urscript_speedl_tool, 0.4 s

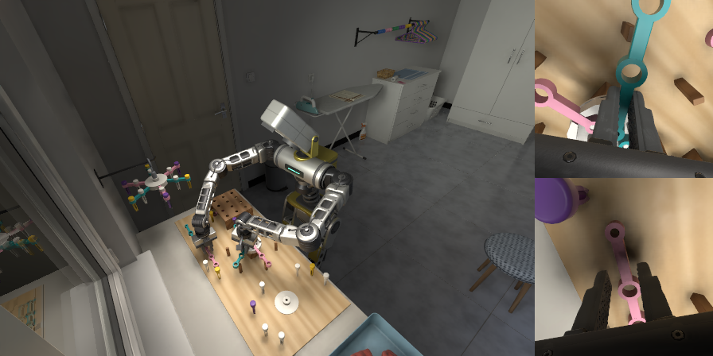R -362 1066 853, 0 100 0, 83 0 56, 28. L -165 1001 794, -11 99 5, -90 -12 41, 11. Base. Camera 1113, -3 59 81, 100 6 0

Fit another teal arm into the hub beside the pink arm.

speedl(in_tool([0.000, 0.000, 0.022, 0.00, 0.00, 0.00]), a=5) # right
rq_move(191) # right
speedl(in_tool([-0.004, 0.001, 0.012, 0.26, 0.02, 0.00]), a=5) # left
rq_move(255) # left
set_base([0.000, 0.000, 0.000])
